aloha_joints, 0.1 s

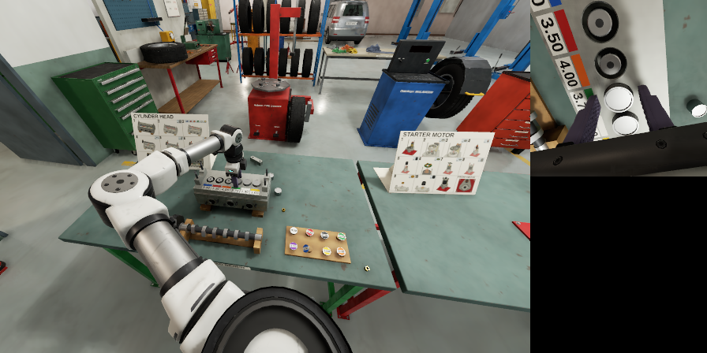R joints -64 99 100 87 81 80 68, 773 208 932, 1 0 -100, 100 1 1, 50. Torso joints 683. Base. Camera 251 12 1478, 71 10 -69, 14 -99 0
[-1.118, 1.723, 1.753, 1.525, 1.417, 1.389, 1.182, 0.45, 0.683, 0.000, 0.000, 0.000]

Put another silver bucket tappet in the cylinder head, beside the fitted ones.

[-1.118, 1.742, 1.739, 1.527, 1.400, 1.404, 1.136, 0.52, 0.683, 0.000, 0.000, 0.000]
